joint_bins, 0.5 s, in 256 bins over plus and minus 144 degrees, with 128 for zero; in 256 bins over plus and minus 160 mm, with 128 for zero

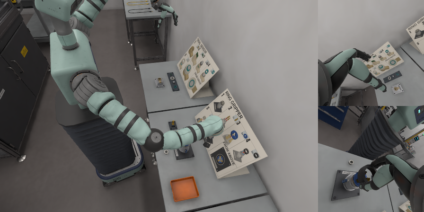R joints 40 60 -38 62 150 -134 -78, 404 -424 157, 1 0 -100, -67 74 -1, 51, tips 13 8 105, 18 71 105, 4 72 105. L joints 123 48 -84 93 121 -98 102, 476 38 545, 0 0 -100, -100 0 0, 81, tips 13 10 103, 18 -89 104, 3 -90 105. Torso joints 415. Base. Camera 88 -750 960, 26 57 -78, 92 -39 2

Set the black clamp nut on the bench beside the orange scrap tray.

118 136 135 136 127 141 132 114 128 128 128 128 128 128 128 128 128 128 128 128 128 128 128 128 255 128 128 128 128 128 128 128 128 128 128 128 128 128
